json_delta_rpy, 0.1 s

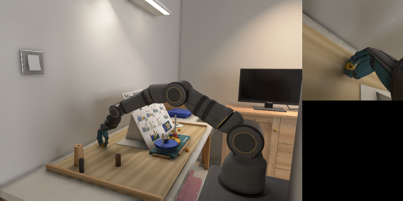R 689 -79 23, 1 0 -100, 95 -32 1, 21, tips 13 22 104, 20 56 105, 5 55 106. Base. Camera 79 676 391, 42 -90 -15, -91 -42 1

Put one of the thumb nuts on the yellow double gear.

{"arm": {"position": {"x": -1.4, "y": 2.8, "z": 6.8}, "rotation": {"roll": 0.2, "pitch": 0.2, "yaw": 0.7}, "grip": 0.07}}
